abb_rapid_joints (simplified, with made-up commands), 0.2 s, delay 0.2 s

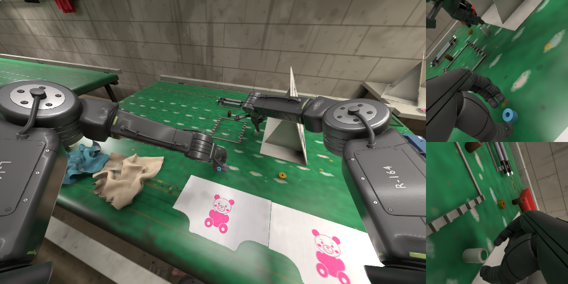R joints 101 18 -122 58 70 -64 53, 707 -221 55, -6 -37 -93, 98 -18 0, 20, tips 12 16 104, 12 62 105, 5 37 62, -8 34 56, -18 33 50. L joints 109 21 -119 113 57 -48 79, 486 -23 30, 0 0 -100, -86 50 0, 29, tips 12 -18 104, 20 -61 106, 6 -60 105, -8 -33 55, -18 -33 50. Torso joints 594. Base. Head 0 42. Camera 138 0 471, 74 0 -67, 0 -100 0
T_ROB_R: MoveAbsJ [101.4,18.1,-121.5,57.8,70.4,-63.7,52.9], v10, fine, tool0;
T_ROB_R: g_MoveTo 20.4;
T_ROB_R: Set_thumb [12.3,16.5,104.1];
T_ROB_R: Set_index [12.3,62.4,104.9];
T_ROB_R: Set_middle [5.3,36.5,62.4];
T_ROB_R: Set_ring [-8.4,33.6,55.5];
T_ROB_R: Set_little [-18.0,32.8,50.4];
T_ROB_L: MoveAbsJ [108.9,20.8,-119.4,112.6,57.4,-47.8,79.2], v10, fine, tool0;
T_ROB_L: g_MoveTo 29.4;
T_ROB_L: Set_thumb [12.3,-18.4,104.4];
T_ROB_L: Set_index [20.4,-60.6,105.5];
T_ROB_L: Set_middle [5.5,-60.2,105.4];
T_ROB_L: Set_ring [-8.2,-33.3,55.0];
T_ROB_L: Set_little [-18.0,-33.1,50.2];
Set_torso [593.6];
Set_base [0.0,0.0,0.0];
Set_head [0.0,41.9];

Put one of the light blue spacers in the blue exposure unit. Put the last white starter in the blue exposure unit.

T_ROB_R: MoveAbsJ [99.0,18.0,-121.7,57.5,68.5,-62.2,54.8], v50, fine, tool0;
T_ROB_R: g_MoveTo 20.5;
T_ROB_R: Set_thumb [12.2,16.3,104.1];
T_ROB_R: Set_index [12.2,62.5,104.9];
T_ROB_R: Set_middle [5.2,36.6,63.2];
T_ROB_R: Set_ring [-7.7,33.5,55.1];
T_ROB_R: Set_little [-17.7,32.8,50.7];
T_ROB_L: MoveAbsJ [106.5,20.4,-119.9,112.2,54.2,-47.8,80.5], v50, fine, tool0;
T_ROB_L: g_MoveTo 29.3;
T_ROB_L: Set_thumb [12.4,-17.9,104.2];
T_ROB_L: Set_index [20.6,-60.8,105.5];
T_ROB_L: Set_middle [5.5,-60.1,105.4];
T_ROB_L: Set_ring [-8.5,-32.9,54.2];
T_ROB_L: Set_little [-17.6,-33.1,50.0];
Set_base [0.0,-0.1,0.0];
Set_head [-0.1,41.9];
